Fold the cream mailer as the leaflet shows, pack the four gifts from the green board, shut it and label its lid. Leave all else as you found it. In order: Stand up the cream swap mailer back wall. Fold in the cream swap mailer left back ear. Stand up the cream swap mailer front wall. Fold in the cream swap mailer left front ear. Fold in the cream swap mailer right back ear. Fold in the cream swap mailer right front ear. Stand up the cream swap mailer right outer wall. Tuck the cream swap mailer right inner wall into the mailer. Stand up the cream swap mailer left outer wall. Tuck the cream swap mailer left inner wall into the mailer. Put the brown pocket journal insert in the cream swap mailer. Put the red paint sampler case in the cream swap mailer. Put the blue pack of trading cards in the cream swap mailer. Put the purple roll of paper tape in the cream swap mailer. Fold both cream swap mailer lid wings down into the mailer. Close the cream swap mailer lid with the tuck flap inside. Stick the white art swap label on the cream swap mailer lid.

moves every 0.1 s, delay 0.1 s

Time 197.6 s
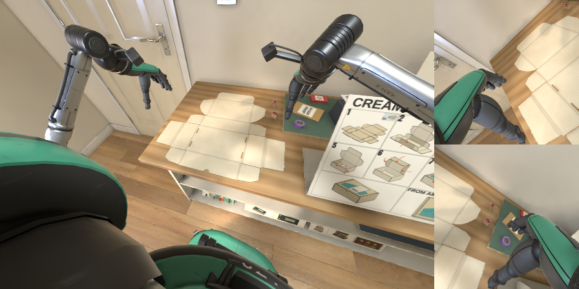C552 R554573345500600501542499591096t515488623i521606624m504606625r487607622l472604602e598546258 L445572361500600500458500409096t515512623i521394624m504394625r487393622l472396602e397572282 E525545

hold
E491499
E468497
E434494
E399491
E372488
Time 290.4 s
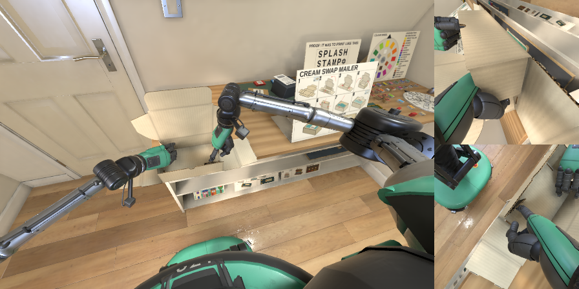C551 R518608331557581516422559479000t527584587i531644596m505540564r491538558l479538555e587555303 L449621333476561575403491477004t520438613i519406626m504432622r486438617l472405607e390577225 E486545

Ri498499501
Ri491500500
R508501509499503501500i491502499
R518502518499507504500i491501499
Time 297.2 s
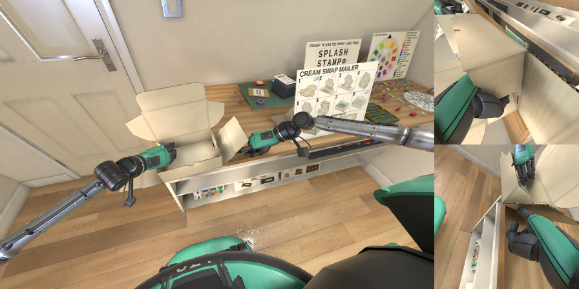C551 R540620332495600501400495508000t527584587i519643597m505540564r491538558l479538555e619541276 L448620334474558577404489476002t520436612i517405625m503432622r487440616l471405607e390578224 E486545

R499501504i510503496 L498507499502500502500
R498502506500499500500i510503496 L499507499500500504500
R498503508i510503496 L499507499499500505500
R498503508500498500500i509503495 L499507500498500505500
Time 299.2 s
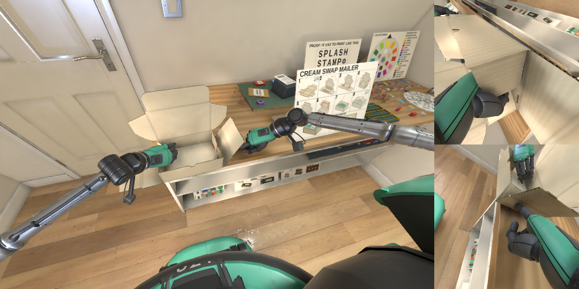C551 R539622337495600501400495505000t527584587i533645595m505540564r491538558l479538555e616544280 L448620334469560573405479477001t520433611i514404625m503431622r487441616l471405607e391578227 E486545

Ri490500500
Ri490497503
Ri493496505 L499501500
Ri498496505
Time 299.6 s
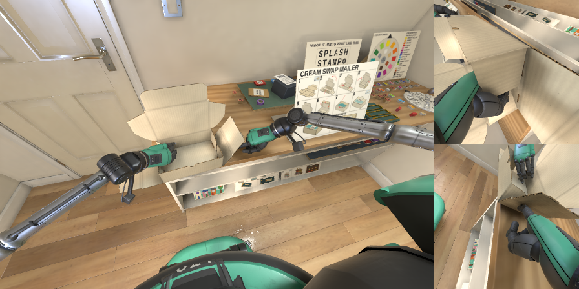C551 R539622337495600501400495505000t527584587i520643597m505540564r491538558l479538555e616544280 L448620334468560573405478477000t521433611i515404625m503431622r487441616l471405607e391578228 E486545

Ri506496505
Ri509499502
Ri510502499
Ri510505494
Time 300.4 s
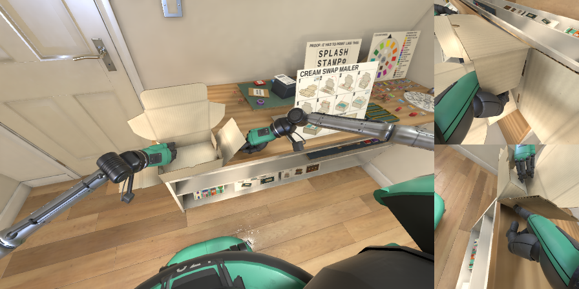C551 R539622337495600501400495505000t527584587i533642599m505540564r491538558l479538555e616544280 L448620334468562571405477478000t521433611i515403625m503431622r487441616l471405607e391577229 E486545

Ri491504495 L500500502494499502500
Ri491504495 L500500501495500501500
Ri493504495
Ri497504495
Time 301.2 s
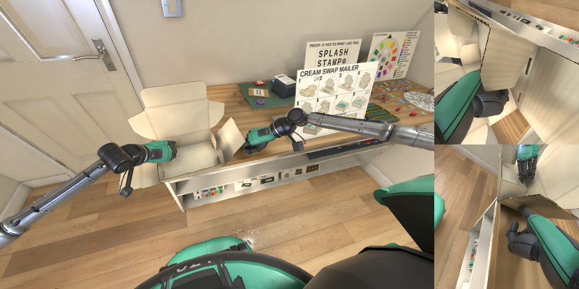C551 R539622337495600501400495505000t527584587i527647593m505540564r491538558l479538555e616544280 L448619335468567566405474480000t521432611i516403625m503431622r487442615l472405607e391576232 E486545

Ri509500498
Ri505501498
R507503497500501499500i499498501
R516508494499503498500i491496505
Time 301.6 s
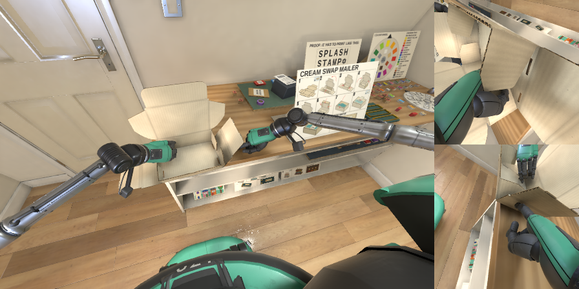C551 R540622337496600501400496505000t527584587i534646593m505540564r491538558l479538555e616544279 L448619334468568566405474480000t521432611i516403625m503431622r487442615l472405607e391576232 E486545

R523511488499505497500i490495506
R524510482500506497500i490497504
R520506469500505497500i498500500
R515501457500505498500i502502498
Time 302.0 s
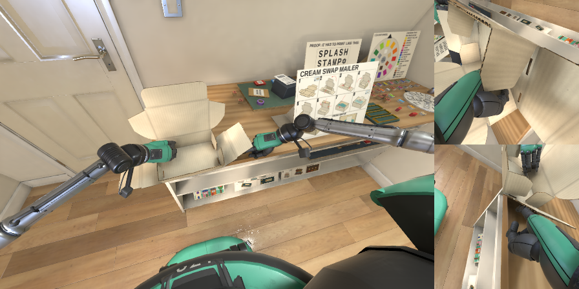C551 R548626331499600500401499512000t527584587i523641599m505540564r491538558l479538555e621540272 L448619334468568566405474480000t521432611i516403625m503431622r487442615l472405607e391576232 E486545

R505497451500505499500i504502498
R494494451500506500500
R478492458499506499500
R463490467499506498500 L500501499500501501500
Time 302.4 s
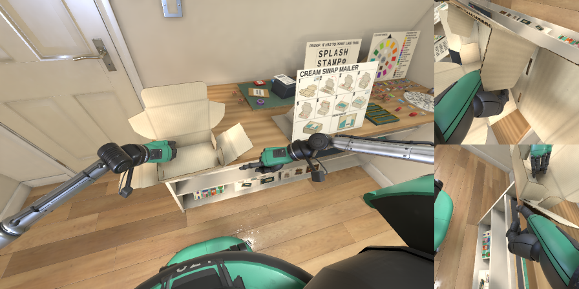C551 R549625312500600500402500520000t527584587i526643597m505540564r491538558l479538555e625533261 L448619335468567566405474480000t521432611i516403625m503431622r487442615l472405607e391576233 E486545

R454489474499506498500
R452489475499506498500 L500501499500502500500
R451490479499505497500 L500501498500502500500
R449492485499504497500e483524538 L501501498500502500500
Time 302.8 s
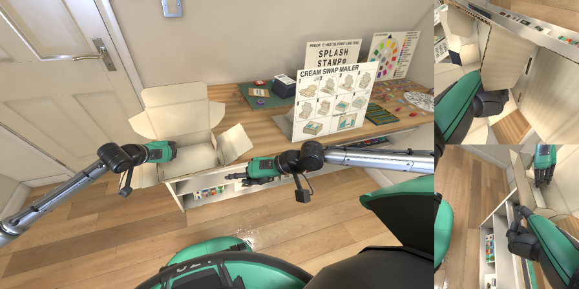C551 R531621301504600499404504527000t527584587i526643597m505540564r491538558l479538555e623539267 L448619334469568567405474482000t521432611i516403625m503431622r487442615l472405607e391576232 E486545

R454494494e478523540 L501501499500502500500
R462496499500502499500 L501501499500502500500
R477499501
R490499501
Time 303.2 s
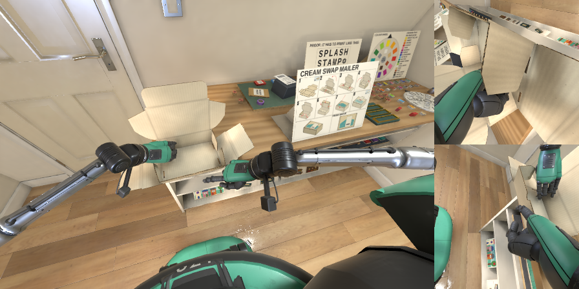C551 R514618298507600498405507531000t527584587i526643597m505540564r491538558l479538555e615547281 L448619334471568568405474485000t521431611i516403625m503431622r487443615l472405607e391575232 E486545

hold
hold
hold
hold
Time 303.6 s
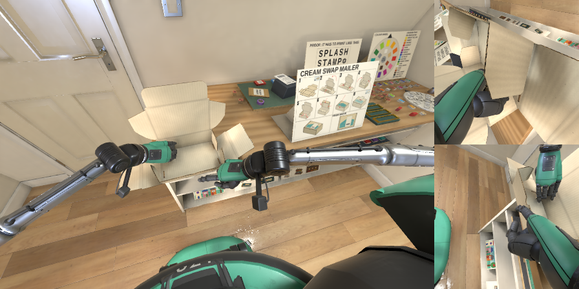C551 R513618298506600498405507531000t527584587i526643597m505540564r491538558l479538555e614547281 L448619334471568568405474485000t522431611i516403625m503431622r487443615l472405607e390575232 E486545

R502499508500497500500
R504497517500495500500
R503495521500496500500
R500494519
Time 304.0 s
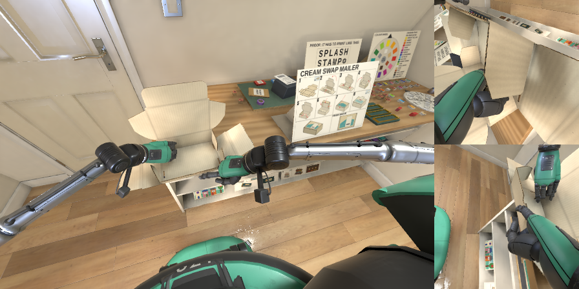C551 R514617304506600498404507526000t527584587i526643597m505540564r491538558l479538555e614546282 L448619334471568568405474485000t522431611i516403625m503431622r487443615l472405607e390575232 E486545

R497495515500499500500 L500501499501501499500
R497496513i500501499 L500501499502501497500
R498498508 L500501499505500498500
Ri499502499 L500502499508500500500
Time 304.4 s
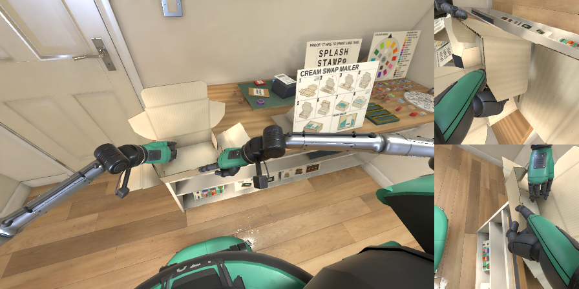C551 R513616309507600498404507525000t527584587i527643597m505540564r491538558l479538555e613546284 L448619334473567570404477485000t522431611i516403625m503432622r487442615l472405607e390575231 E486545

L500502499510500502500
Ri498501499 L500502500509500503500
L501502500506500503500
Ri499501498 L501503500504500503500
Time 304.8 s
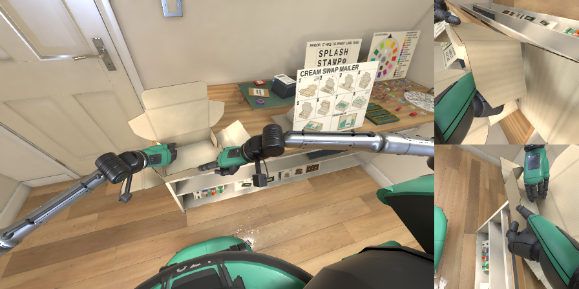C551 R513616309507600499404507526000t527584587i526644596m505540564r491538558l479538555e613546284 L448619334471558576405476482000t522431610i515403625m503431622r487442616l472405607e390577228 E486545

Ri500501498 L500503500502500503500
Ri501501498
Ri502500500
Ri503499501 Lt498490492
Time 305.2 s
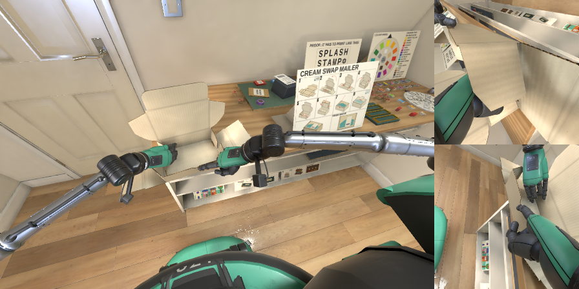C551 R513616309507600499404507526000t527584587i527644595m505540564r491538558l479538555e613546284 L448619334470556577405474482000t522431610i514403625m503431622r487442616l472405607e391577227 E486545

Ri502498503 Lt498489491
Ri500499502 Lt499489491i502502501
Ri498500501
Li502503501
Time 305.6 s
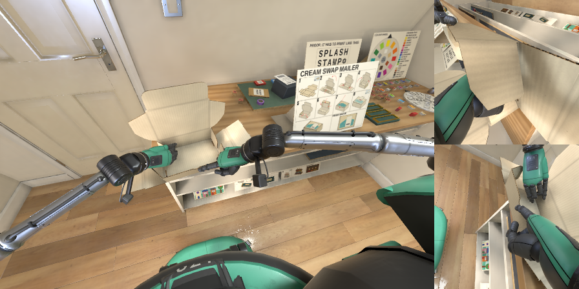C551 R513616309507600498404507526000t527584587i528643598m505540564r491538558l479538555e613546284 L448619334470556577405474482000t522430610i514402625m503431622r487442616l472405607e391577227 E486545

R500498500t497488514i495482515m500497513r500497512l501497509
R503492493500499500500t490446536i492426526m499518551r498514549l500504537
R506483486500498501500t489432535i494439525m499543558r495546560l496529553
R501470490500494502500t491441522i497470509m499545543r496549548l489551544
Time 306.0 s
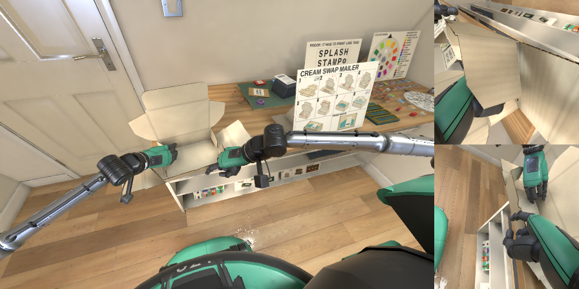C551 R514611305506600499403506524025t518533623i521582625m505563618r488560614l473546601e615544282 L448619334470556577405474482000t522430610i514402624m503431622r487442616l472405607e391577227 E486545

R491461501500490504500t496464505i500501501m499530514r499541518l494546521
R481460513500486504500t498481500i500507500m500517503r501517503l502529501
R475465520500485504500t499489500r501509500l502512497
R470478527500484503500r500504500e472500533
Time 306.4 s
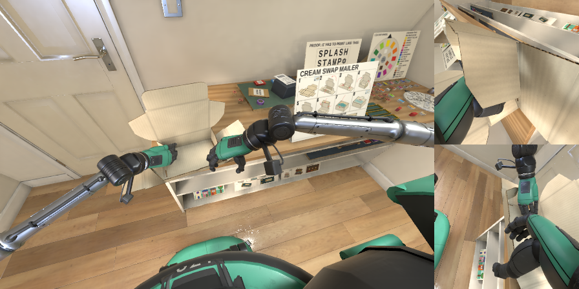C551 R508598309501600500400501507066t515507624i521589625m504587625r488588622l472587610e612542286 L448619334470556577405474482000t522430610i514402624m503431622r487442616l472405607e391577227 E486545

R467491532500484502500
R465499535500484500500
R464502536500485500500
R467509534500485500500
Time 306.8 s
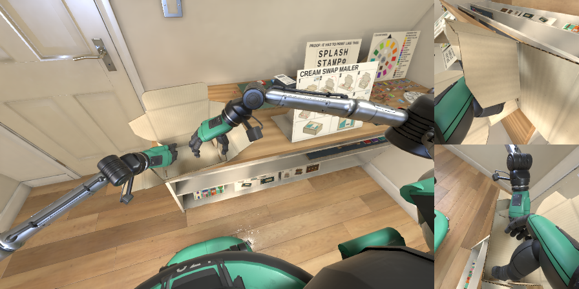C551 R494596322501600500401500485070t515504624i521589625m504590625r488590622l473591609e596545300 L448620334470556577405474482000t522430610i514402624m503431622r487442616l472405607e391577227 E486545

R471518530500487501500
R481531521501491501500
R491542513501495500500
R498548506501498500500e489517500
